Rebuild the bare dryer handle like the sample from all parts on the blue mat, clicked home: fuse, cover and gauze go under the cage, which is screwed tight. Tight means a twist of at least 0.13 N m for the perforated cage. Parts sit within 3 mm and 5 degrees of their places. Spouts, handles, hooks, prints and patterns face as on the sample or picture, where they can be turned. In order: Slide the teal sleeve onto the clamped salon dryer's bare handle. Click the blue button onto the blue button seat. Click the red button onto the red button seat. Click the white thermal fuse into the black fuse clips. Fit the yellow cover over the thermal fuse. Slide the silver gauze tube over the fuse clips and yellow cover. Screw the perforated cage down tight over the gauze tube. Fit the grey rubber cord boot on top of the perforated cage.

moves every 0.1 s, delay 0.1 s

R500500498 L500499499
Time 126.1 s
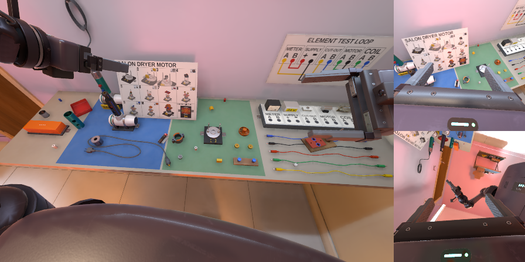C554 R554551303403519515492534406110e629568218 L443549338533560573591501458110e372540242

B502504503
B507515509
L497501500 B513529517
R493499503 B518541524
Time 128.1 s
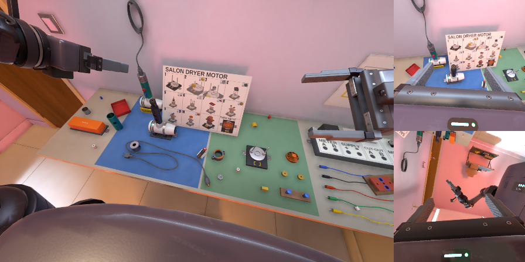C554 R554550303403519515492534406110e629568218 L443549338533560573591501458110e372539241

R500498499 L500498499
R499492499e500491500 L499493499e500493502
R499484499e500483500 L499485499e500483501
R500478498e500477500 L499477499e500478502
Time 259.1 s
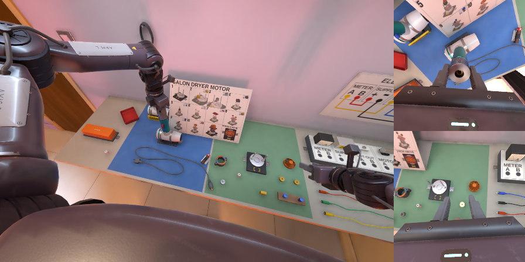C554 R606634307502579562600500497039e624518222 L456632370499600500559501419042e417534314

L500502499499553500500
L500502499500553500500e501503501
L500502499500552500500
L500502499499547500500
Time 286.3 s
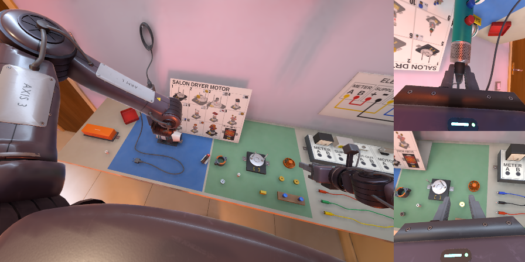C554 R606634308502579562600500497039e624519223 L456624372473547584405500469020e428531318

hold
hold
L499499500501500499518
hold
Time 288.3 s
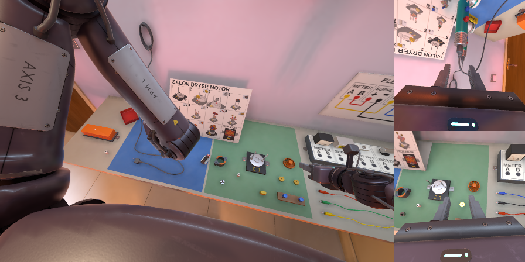C554 R605634307502579562600500497039e624518222 L462608349473547584405500470038e457508308

hold
hold
hold
L499500498
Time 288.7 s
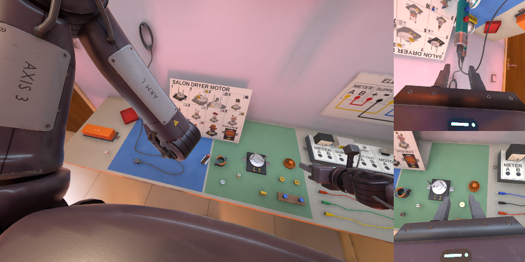C554 R606634307502579562600500497039e624518222 L463608349473547584405500470038e457508308

L499500498
hold
hold
hold
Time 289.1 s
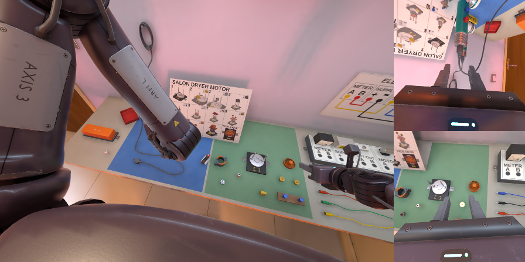C554 R606634307502579562600500497039e624518222 L463608349473547584405500470038e458508308

hold
hold
hold
hold
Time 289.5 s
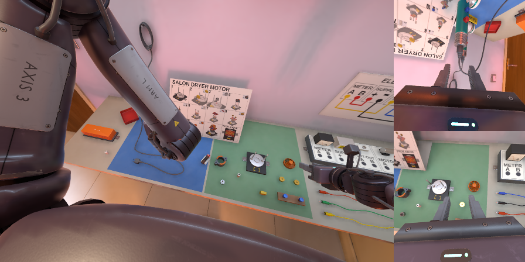C554 R606634307502579562600500497039e624518222 L463608349473547584405500470038e458508308

done
